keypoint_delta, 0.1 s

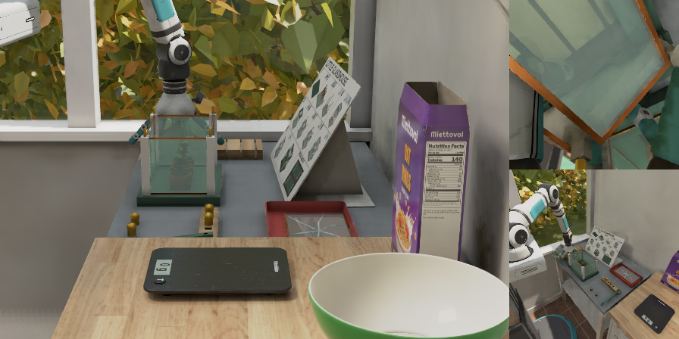R -196 553 2065, 0 100 0, 1 0 -100, 62, tips 0 -39 147, 113 -36 129, 23 32 146, -23 31 147, -113 -36 129. Base. Camera 594, 0 28 96, 100 -1 0

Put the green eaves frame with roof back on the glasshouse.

R500500500500500491500500508t500505500i500500500m497496500r503496500l501500500 B500500500
